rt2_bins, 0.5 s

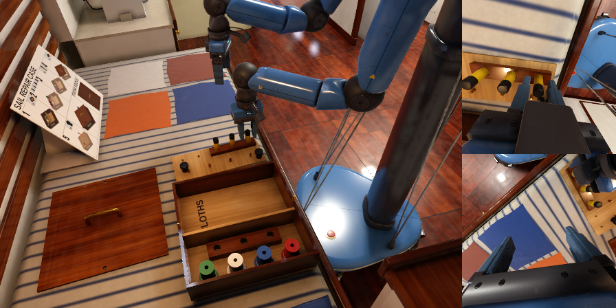R 531 3 937, 0 0 -100, 0 100 0, 94. L 428 133 784, 0 0 -100, -91 -43 0, 32. Base. Camera 271 922 1484, 19 -69 -70, -98 -21 -7

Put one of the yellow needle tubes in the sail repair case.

0 128 128 128 128 128 128 0 128 128 128 128 128 128 194 128 128 128
